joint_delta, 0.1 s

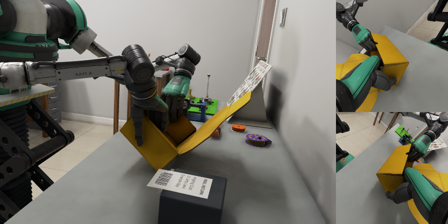R joints 67 46 -59 92 97 -74 -54, 509 -125 95, 0 -1 -100, 0 100 -1, 20, tips 16 30 124, 21 66 126, 4 65 125, -12 64 122, -28 66 109. L joints 56 25 -36 83 78 -95 -63, 525 92 96, 1 1 -100, 18 98 2, 12, tips 16 -37 122, 21 -65 125, 4 -63 124, -12 -62 122, -27 -64 109. Torso joints 213. Base. Camera 714 -755 344, -22 94 -26, 97 24 8

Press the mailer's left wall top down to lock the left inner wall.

R512505498518484496546480t502524491i500486495m500494497r500496500l500497500 L504504501518491498538488t504473486i499518493m500507497r500500500l500501500 B500500500
